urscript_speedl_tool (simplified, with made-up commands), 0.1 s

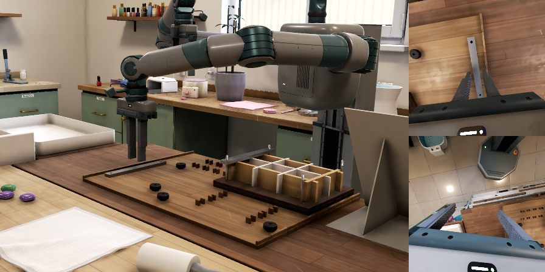R -74 152 1837, 0 100 0, 46 0 -89, 128. L -189 371 1431, 1 100 0, -73 0 69, 33. Base. Camera 425, 1 21 98, 100 -3 0

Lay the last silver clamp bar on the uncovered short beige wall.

right: speedl(in_tool([0.000, 0.000, 0.000, 0.00, 0.00, 0.00]), a=5)
right: rq_move(0)
left: speedl(in_tool([0.000, 0.006, 0.008, 0.00, 0.00, 0.00]), a=5)
left: rq_move(189)
set_base([0.000, 0.000, 0.00])
